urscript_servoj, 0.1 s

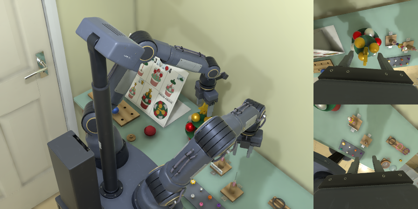R joints 9 10 12 108 -24 65 -22, 395 -254 281, 0 1 -100, 60 -80 0, 40. L joints -37 44 -19 84 -6 61 11, 498 38 229, 0 0 -100, -25 -97 0, 74. Torso joints 556. Base. Camera -499 -785 1497, 47 54 -70, 76 -65 2
servoj([0.1567, 0.1782, 0.2158, 1.8882, -0.4248, 1.1360, -0.3909]) # right
rq_move(163) # right
servoj([-0.6376, 0.7670, -0.3332, 1.4705, -0.1113, 1.0658, 0.1897]) # left
rq_move(84) # left
set_torso([0.556])
set_base([0.000, 0.000, 0.0000])

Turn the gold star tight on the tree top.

rq_move(176) # left
set_base([0.000, 0.000, 0.0001])
